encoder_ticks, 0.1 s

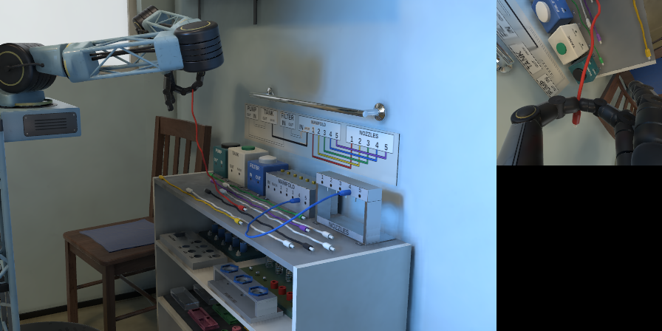R joints 46 85 106 133 70 -96 121, 642 125 324, 57 0 -82, -67 59 -46, 0, tips 0 -11 158, 30 96 176, 0 7 160, -30 95 176. Torso joints 539. Camera -273 -1701 491, 52 83 -21, 85 -53 0
2572,3010,3255,3563,2849,956,3421,0,0,-11,158,30,96,176,0,7,160,-30,95,176,539

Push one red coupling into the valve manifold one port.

2576,2992,3301,3591,2793,933,3539,0,0,6,146,30,94,176,0,-21,139,-30,95,176,539
